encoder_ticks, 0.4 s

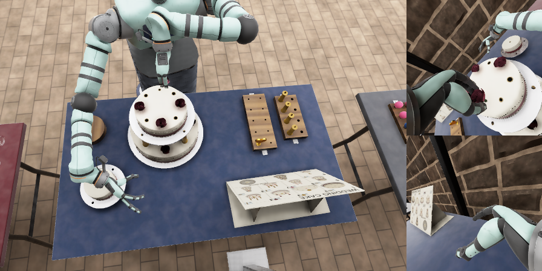R joints 57 45 -3 54 116 -74 29, 703 -308 163, 4 86 -50, 100 -4 0, 81, tips 13 -1 104, 18 79 105, 3 128 86. L joints 121 28 -62 112 118 -124 136, 400 -96 322, 0 1 -100, -97 26 0, 28, tips 13 -18 104, 18 -59 105, 4 -59 105. Torso joints 152. Base. Camera 960 -204 1117, -35 19 -92, 37 93 5
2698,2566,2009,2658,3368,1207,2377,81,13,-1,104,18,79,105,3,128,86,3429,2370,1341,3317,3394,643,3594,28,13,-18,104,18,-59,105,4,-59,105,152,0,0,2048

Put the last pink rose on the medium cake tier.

2698,2566,2008,2659,3367,1208,2378,81,13,0,104,18,78,105,3,128,86,3440,2327,1321,3304,3373,657,3620,13,14,-28,102,17,-53,104,4,-56,104,152,0,0,2048
